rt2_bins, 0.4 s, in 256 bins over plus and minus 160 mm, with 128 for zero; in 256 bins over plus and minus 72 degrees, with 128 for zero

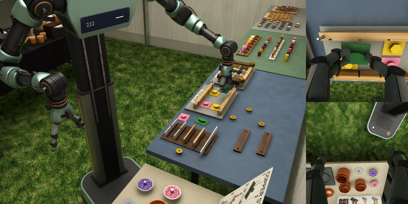R 269 -308 192, 0 0 -100, -38 92 0, 126, tips 0 -75 146, 12 74 147, -12 74 147. L 321 584 87, -1 3 -100, 31 -95 -3, 30, tips 0 25 145, 12 -21 146, -12 -23 146. Base. Camera 1141 -540 881, -67 50 -55, 62 79 -4

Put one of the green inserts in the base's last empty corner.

0 128 128 128 128 128 128 0 128 128 128 128 128 128 128 128 128 120 142 118 129 128 133 225 128 128 128 128 128 128 128 128 128 128 128 128
